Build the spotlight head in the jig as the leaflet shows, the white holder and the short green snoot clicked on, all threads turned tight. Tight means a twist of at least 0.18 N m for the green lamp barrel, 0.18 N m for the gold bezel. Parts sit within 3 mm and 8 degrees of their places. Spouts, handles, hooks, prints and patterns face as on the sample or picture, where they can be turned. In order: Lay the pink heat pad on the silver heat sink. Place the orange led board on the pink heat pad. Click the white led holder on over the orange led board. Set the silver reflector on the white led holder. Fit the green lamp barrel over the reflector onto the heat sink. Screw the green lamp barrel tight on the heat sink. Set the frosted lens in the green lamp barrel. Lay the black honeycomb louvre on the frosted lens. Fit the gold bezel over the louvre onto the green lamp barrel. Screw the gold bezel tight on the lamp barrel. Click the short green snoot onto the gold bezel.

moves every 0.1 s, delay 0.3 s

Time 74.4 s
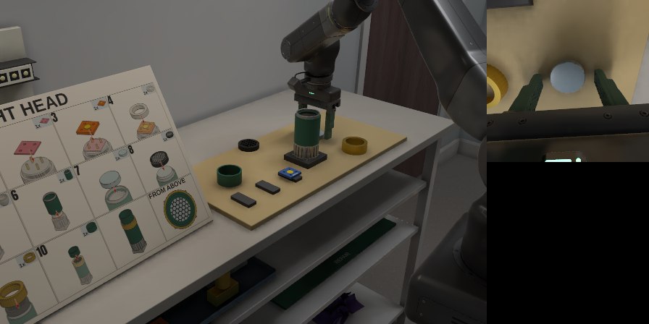C527 R546638560500600501427500569070e563521490

hold
hold
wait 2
R500494499
R500484498500499500494
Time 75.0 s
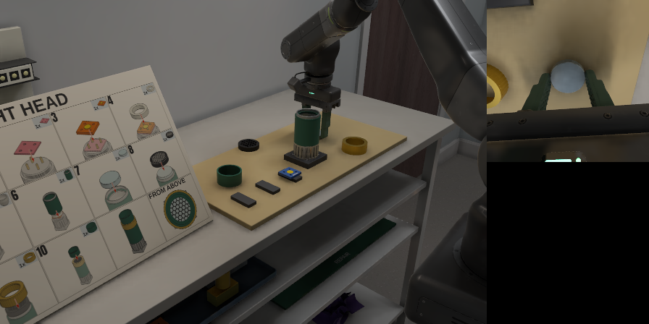C527 R546638560500600501427500569045e563521490

R499472496500496501500
R498462492500493501500
R497455487500489500500
R495453481500486499500
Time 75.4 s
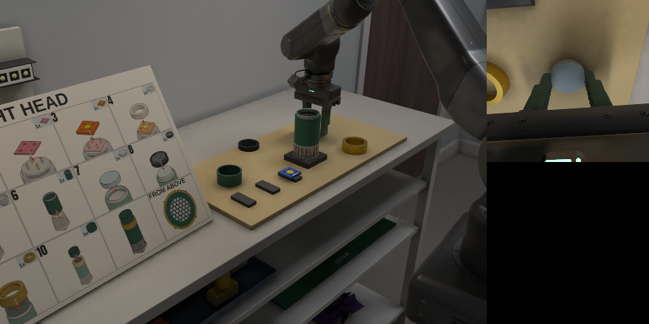C527 R546636560500600500427500568044e563519489

R493454474500484500500
R491458467500483500500
R489464461500483500500
R487472456499483500500
